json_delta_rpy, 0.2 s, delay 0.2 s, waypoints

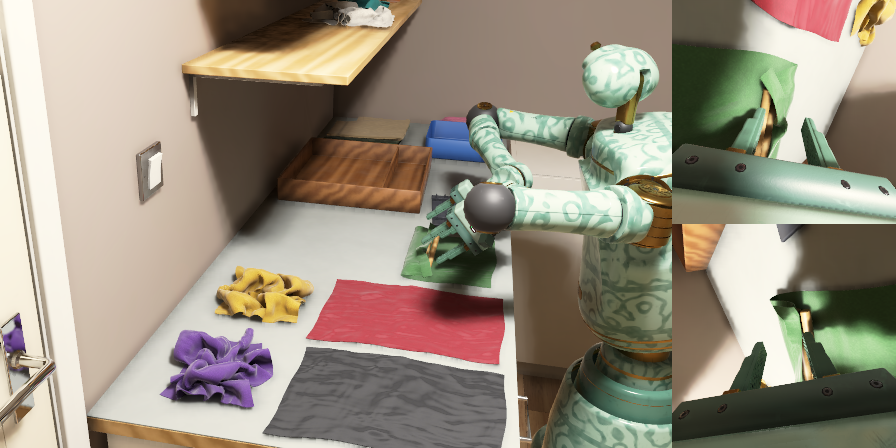R 503 -68 52, 77 -4 -63, -63 4 -78, 47. L 503 75 51, 76 -4 -65, 65 -4 76, 47. Base. Camera 466 1579 740, 16 -91 -39, -98 -19 3

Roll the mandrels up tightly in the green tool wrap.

{"right": {"position": {"x": -18.9, "y": 0.3, "z": 5.1}, "rotation": {"roll": 0.0, "pitch": 0.6, "yaw": -0.1}}, "left": {"position": {"x": -18.1, "y": 1.1, "z": 4.1}, "rotation": {"roll": 0.2, "pitch": 0.8, "yaw": -0.1}}, "base": {"forward": 0.0, "left": -0.4, "turn_left": 0.0}}
